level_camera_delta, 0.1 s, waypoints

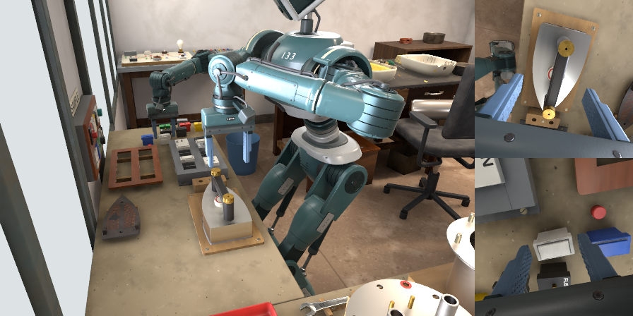R -284 520 1250, -2 100 0, -95 -2 -32, 58. L -22 365 726, 0 100 0, -96 0 -26, 75. Base. Camera 560, 0 45 89, 100 0 0

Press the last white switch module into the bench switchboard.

R500500500500500500478 L500500500500498499500 B500500500
